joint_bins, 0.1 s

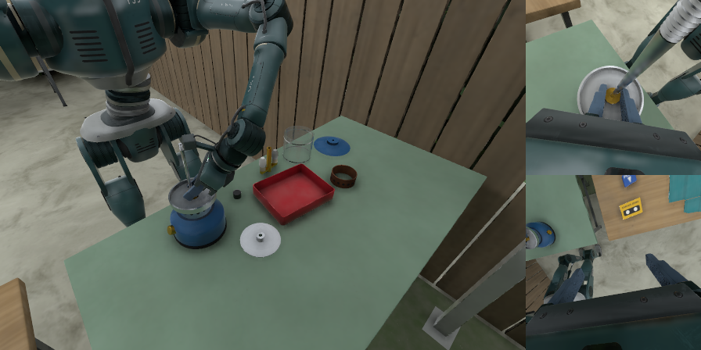R joints 154 -12 118 104 30 75 114, 322 -446 454, 0 0 -100, 0 -100 0, 110. L joints 95 13 -128 77 -23 57 73, 407 -16 142, -47 -48 -74, -71 70 0, 25. Torso joints 435. Base. Camera 858 -179 570, -58 50 -65, 65 76 0

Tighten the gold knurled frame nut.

128 128 128 129 128 127 128 255 125 123 129 118 125 140 119 0 129 128 128 128
